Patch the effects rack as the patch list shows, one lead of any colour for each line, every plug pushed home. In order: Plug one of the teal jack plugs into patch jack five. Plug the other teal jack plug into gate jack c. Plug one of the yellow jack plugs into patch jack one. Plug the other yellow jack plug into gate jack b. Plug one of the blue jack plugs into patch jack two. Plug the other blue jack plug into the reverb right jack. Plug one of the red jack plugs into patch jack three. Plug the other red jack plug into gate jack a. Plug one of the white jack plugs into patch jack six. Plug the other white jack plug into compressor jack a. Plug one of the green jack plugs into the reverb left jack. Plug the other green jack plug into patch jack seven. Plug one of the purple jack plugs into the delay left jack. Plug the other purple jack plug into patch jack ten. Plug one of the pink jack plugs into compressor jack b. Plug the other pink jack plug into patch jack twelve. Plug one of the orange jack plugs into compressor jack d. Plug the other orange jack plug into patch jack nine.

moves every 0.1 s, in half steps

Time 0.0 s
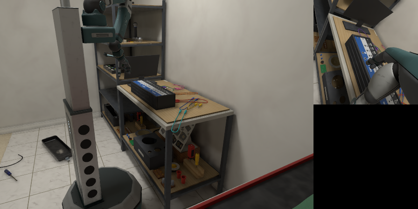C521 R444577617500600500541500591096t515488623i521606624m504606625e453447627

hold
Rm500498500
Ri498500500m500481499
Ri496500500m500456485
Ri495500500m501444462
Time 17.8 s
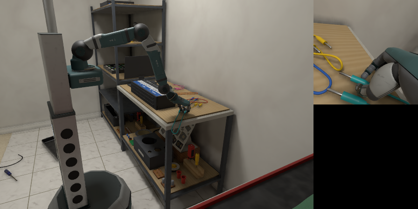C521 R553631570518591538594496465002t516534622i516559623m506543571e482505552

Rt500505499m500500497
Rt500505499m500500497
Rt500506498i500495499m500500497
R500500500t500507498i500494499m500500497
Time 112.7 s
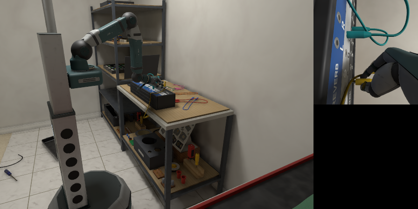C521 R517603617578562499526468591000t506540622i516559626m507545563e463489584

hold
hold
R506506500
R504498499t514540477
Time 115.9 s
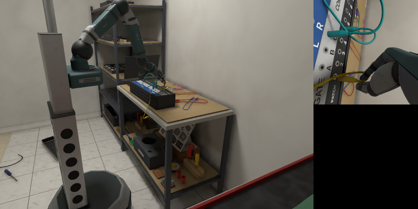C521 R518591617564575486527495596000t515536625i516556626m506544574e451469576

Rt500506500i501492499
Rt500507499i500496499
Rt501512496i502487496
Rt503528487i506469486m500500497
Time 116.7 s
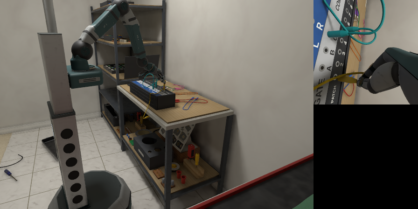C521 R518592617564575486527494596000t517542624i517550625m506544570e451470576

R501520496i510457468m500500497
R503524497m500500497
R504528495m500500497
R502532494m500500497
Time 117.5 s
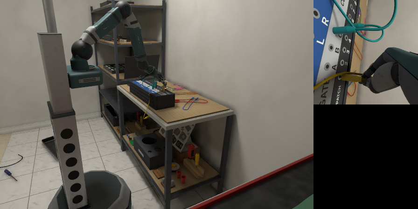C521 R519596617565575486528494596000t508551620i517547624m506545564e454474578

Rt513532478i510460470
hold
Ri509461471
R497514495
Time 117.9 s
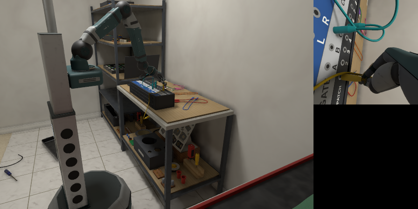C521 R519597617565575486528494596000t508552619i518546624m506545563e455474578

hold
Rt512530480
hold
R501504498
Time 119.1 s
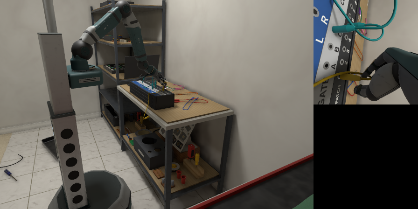C521 R519596616564575486528494596011t516527625i515563625m506543574e454473578

R502500501t500502500m500500501
hold
hold
Ri499503501
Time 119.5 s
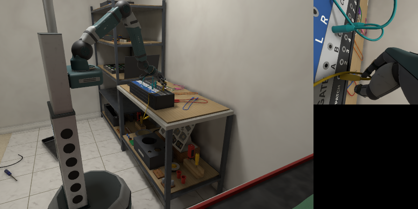C521 R519596617564575486528494596009t516529625i515563625m506543574e454473578

hold
R500498500i499504501
R496490501
R490482499
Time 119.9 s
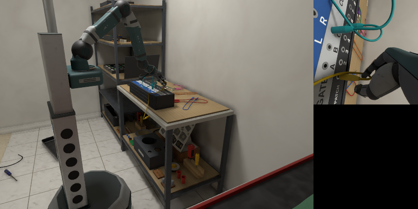C521 R518595617564575486527494596009t516529625i515564626m506543574e454473577

R492484499
Ri500502500
hold
R500500500t500506500i501494500
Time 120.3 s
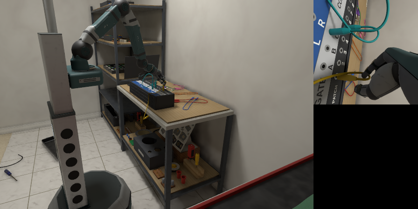C521 R518594617564575486527494596010t516530625i515565626m506543574e452471577

R500500500500500500500
Ri500493500
Rt500505500i501493500
Rt500505500i501493500
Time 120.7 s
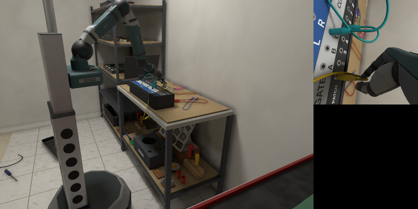C521 R518594617564575486527494596000t516536625i516557626m506543574e452471577

Rt499505500i501493499
Rt499505499i501492498
R501506498t500506500i501493498
R501512498t500506500
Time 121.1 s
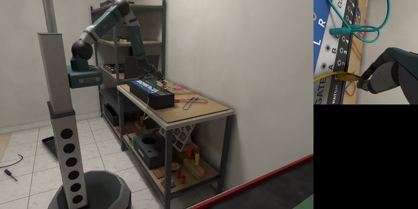C521 R518594616564575486527494596000t515540625i517552626m506543574e452471577

R501516496t500506500
R503518497i500499500
R503522497t503519492i503482493m500500499
R503522497t506537482i507465480m500500497
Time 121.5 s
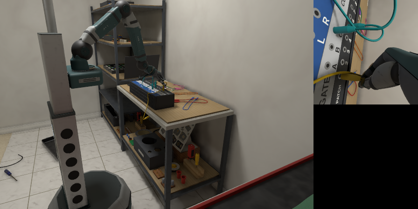C521 R518596616565575486528494596000t511544625i517551626m506543574e454473578

Rt510547471i511455467
R501514498499500502500m500500497
Rt512545472i510457468m500500497
Rt513543473m500500497
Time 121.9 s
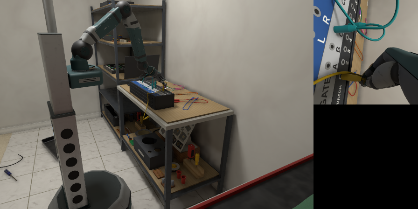C521 R519597616564575486528494596000t508548623i517548624m506544571e455474578

Rm500500497
Rm500500497
R501506498m500500497
R501504498t513540475i509461471m500500498
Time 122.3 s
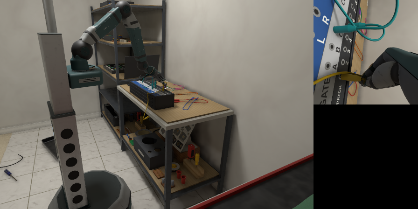C521 R519597616564575486528494596000t508549623i517548624m506545569e455474578

Rt510525487i505474484m500499500
Rt508499498i500499497m500498504
R501506498t506484501i498514501m500499503
Rt507481502i497516501
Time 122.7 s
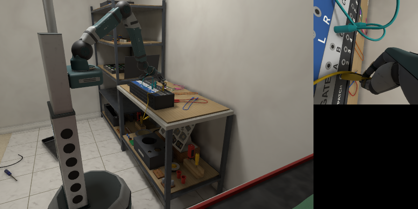C521 R519598616564576486528494596000t510542622i517553624m506544571e455474578

Rt509481502m500500502
Rt504492501i499507501m500500502
Rt501499501
Ri499503501m500500501
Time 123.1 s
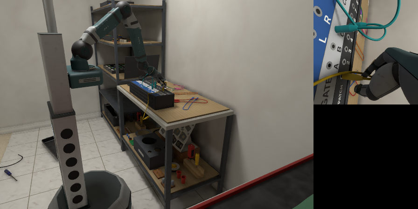C521 R519598616564576486528495596008t516530625i515562625m506544573e455474578

Rt499502500
hold
hold
hold
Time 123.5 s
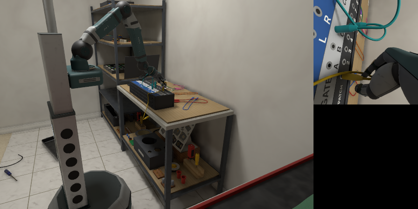C521 R519598616564576486528495596007t515531624i515563626m506544574e455474578

hold
Ri500501500
hold
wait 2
R500498500t500498500i499504500
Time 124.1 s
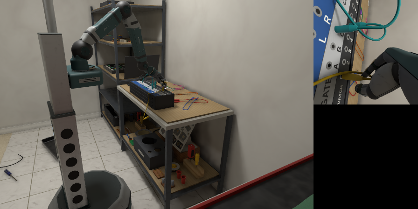C521 R519598616564575486528495596007t515531624i515562625m506544574e455474578

hold
R500502500501502503500
R502506501503508511500
R502510501505510516500
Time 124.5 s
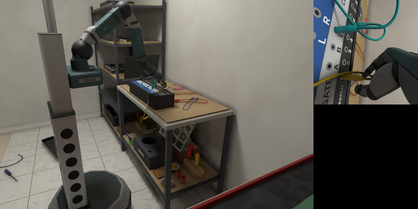C521 R518598616561578485530495595010t515529624i515564625m506544574e455474578

R500516500504508514500i500503501
R500518500502506507500
R500514500501502504500
Rm500499501
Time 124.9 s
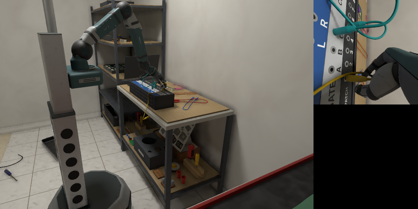C521 R518600616555582484535494594010t515530624i515564625m506544573e455475578

hold
R500506500500500500500
Ri499502501
hold
Rt500505500i500495500
Ri501493500m500500501
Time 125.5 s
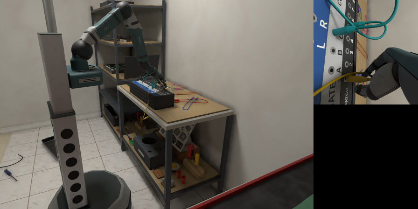C521 R518600616555582485535494594008t515530624i515563626m506543573e455475578

Ri501493500
Rt500504500i501494500
Rt500504500i501494500
Rt500504500i501494499
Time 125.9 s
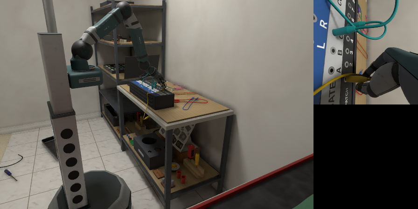C521 R518600617555582485535494594000t515535625i516555626m506543573e455475578

Rt500499500i501494499
Rt500501499i500497499
Rt501509497i501492497m500501500
Rt502517494i503484493m500500498
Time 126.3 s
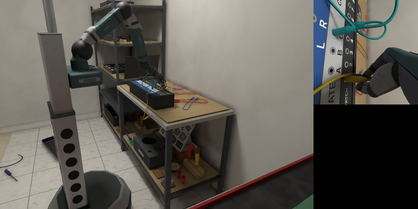C521 R518600617555582485535494594000t514535624i517552626m506543573e455475578

Rt503523492i504478490m500500497
Rt503522492i503479490m500500497
Rt504521493m500500497
Ri503480490m500500497
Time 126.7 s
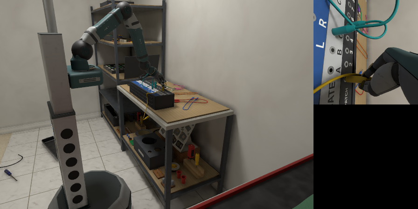C521 R519600617555582485535494594000t512541623i518548625m507543568e456475578

Rm500500497
Rm500500497
hold
Rm500501498
R499504497m500501498
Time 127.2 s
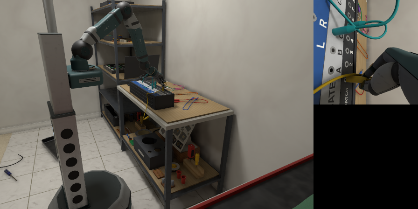C521 R519601617555582485535494594000t511541623i517548625m507544564e456475578

R500504500t506517493i503482491m500501499
Rt505507497i501494497m500499504
Rt505494500i499509500m500498508
Rt504489501i497515501m500500507
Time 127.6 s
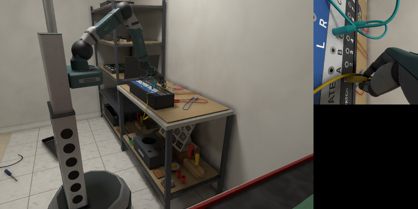C521 R519601617555582485535494594000t511540623i517550625m507543566e456475578

Rt504489502i498514501m500500508
Rt503491501i499511501m499501507
Rt501496500i499508500m499501508
Rt500499500m499501506
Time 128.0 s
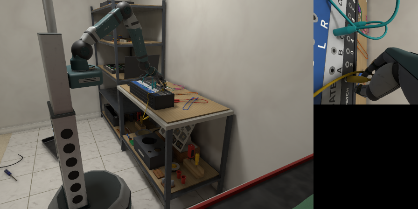C521 R518601616555582485535494594010t515529624i516564625m506542573e456475578

R500502500i499505500m500502506
R494498498i499504501
R490500497498498499500i499503501m500502505
R490508497m500502504
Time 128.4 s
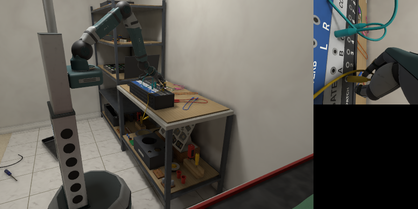C521 R517600616556582485534494594012t515529624i515567626m506544576e455474578

R494512498i500500501
R496510499i500499500
Ri500498500m499501501
R498508499
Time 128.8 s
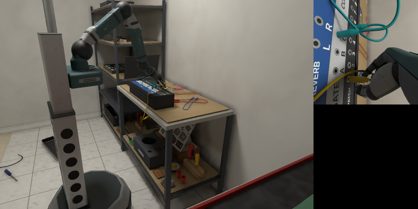C521 R516601616556582485534494594011t515529624i515565626m506544576e455475578

Ri500499500
Rt500501500i500498500m500499500
Rt500505500i501494500m500499499
Ri501494500
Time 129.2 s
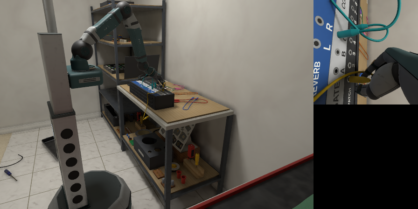C521 R516601616556582485534494594006t515531625i515561626m506544575e455475578

Rt500505500i501494500
Rt500505500i500499500
Rt500505500
Rt500505498i501493498m501500500
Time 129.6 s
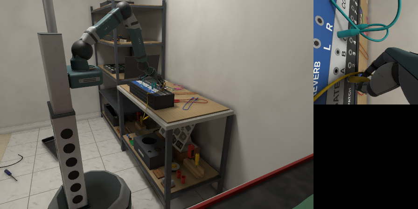C521 R516601616556582485534494594002t515535625i516560626m506544574e455475578

Rt501513495i503484495m500500497
Rt502520492i504477491
Rt502521492i504477491m500500497
Rm500500497
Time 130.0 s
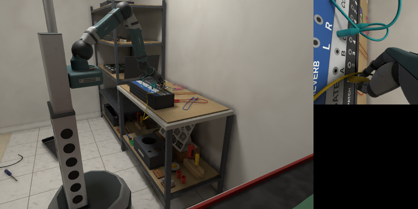C521 R517601616556582485534494594000t515536624i518556626m506545571e455475578

hold
Rm500500497
Rm500500497
Rt503524490i504475488m500500497
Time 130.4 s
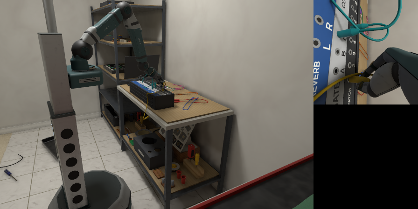C521 R517601616556582485534494594000t514536624i517556626m506545568e455475578

R496506499t506536481i507463478m500500497
R497510497t507542475i509458471m500500497
R497512497t508542475i510458471m500500497
R495514496t508542475
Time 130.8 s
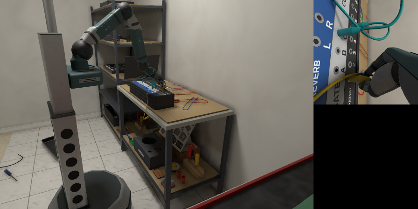C521 R518602616556581485534493594000t510543621i517553624m506545564e456476579

R493514496m500500498
R487516496497500503500t512532480
R489520496
R489524496
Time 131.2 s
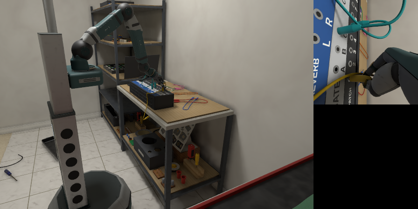C521 R518603616556581485534493594000t507548619i517549623m506546562e457477579

R489528494
R489530494i508465475
hold
R492524493
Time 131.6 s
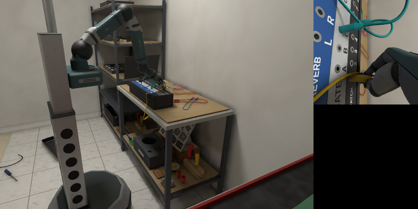C521 R517604616557581486534493594000t507549618i517548623m506546562e457478580

hold
hold
hold
hold
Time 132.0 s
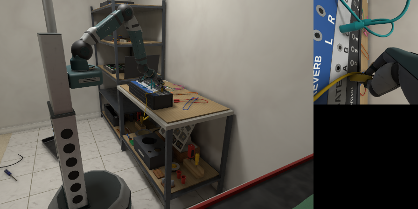C521 R517604616556581486534493594000t507550618i517548623m506546562e457478580

hold
Rt513528483
hold
hold
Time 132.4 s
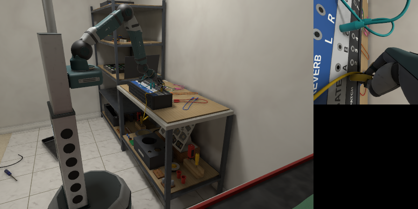C521 R516604616557581486534493594000t507550618i518547622m506546561e457478580

hold
hold
hold
hold
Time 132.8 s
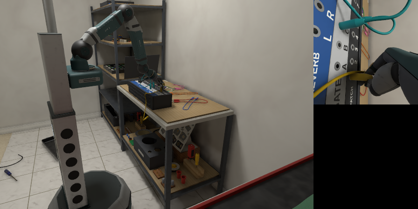C521 R517605616556581485534493594000t507553616i519541620m506546560e457478580

R501508498t512524485i506475480
R502500501t512523486i506475481m500500502
R504500501t511514494i504485490m500500504
Rt508495503i499505501m500498509
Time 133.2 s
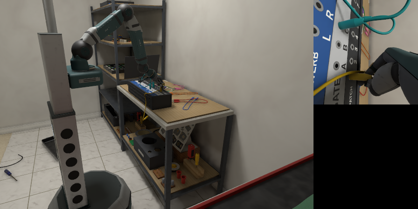C521 R516604616556581485534494594000t508552617i519541619m507546559e457478580

Rt506481507i497520506m499499510
Rt506478507i496523506m499498511
Rt509476507i496524506m499500512
Rt508485504i497520503m499500511
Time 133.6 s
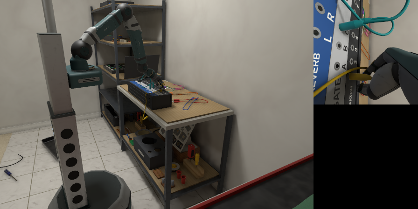C521 R515604616556581485533495594004t513533624i516560625m507542565e457477579

Rt502497501i498512501m499501511
Rt500502500m500502512
Rt499503500i499504501m500503513
Ri500501501
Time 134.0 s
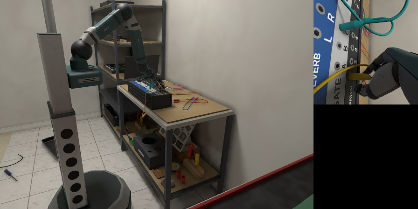C521 R515604615556581485533495594011t516530625i514570626m507540568e456477579

Ri500499500m499504513
Ri501497500m499505513
Ri501496499
Ri501496500m499506513
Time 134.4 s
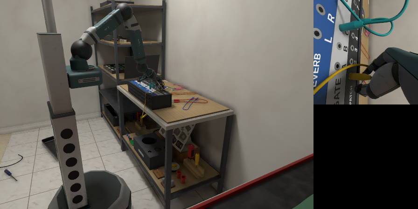C521 R515603615556581485533494594008t515531625i515567626m506540571e456477579

Ri500496499m499507512
Rm499508513
Ri500498499
Ri500499500m500509513
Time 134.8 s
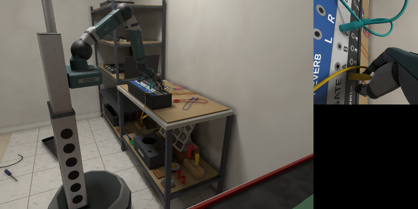C521 R515603615556581485533494594006t515531625i516563625m506540572e456477579

Rm500510513
Ri499499500
Rm498511513
hold
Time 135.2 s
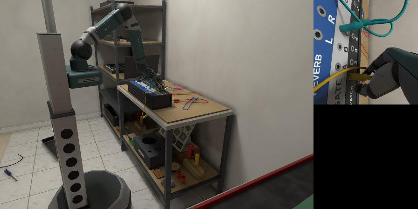C521 R514603615556581485534494594007t515531625i515562625m507542573e456477579

Rm498511513
hold
R521508507i500501500m498510512
R517488507497500503500
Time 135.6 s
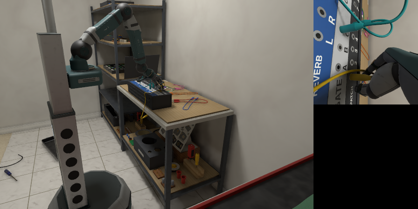C521 R514603615556581486534493594007t515531625i515562625m508544574e456477580

R510458507
R503428509497498503500
R486414504498500506500t500498500i499503501m499506507
R458426488510512516500t500494500i499508501m500495496
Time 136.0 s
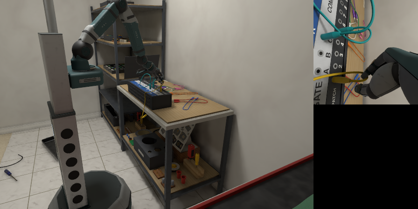C521 R512589617554583486533494594013t515530625i516563625m505553586e449467575

R435456475522528530500i499509500m501492492
R424486467530540539500i499509500m501493491
R421506460530546543500i500502500m501496495
R426518457528550543500i500499500m500499497
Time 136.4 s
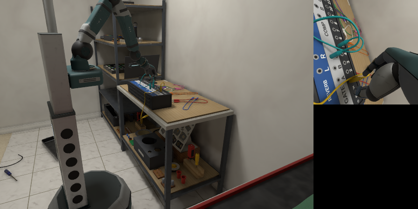C521 R496587610526596492561490579018t515525625i515571626m506545577e440458569

R436526456526552542500m500499498
R445538455524554541500
R454544454521556538500i500499500
R459548451519556538500m500499499
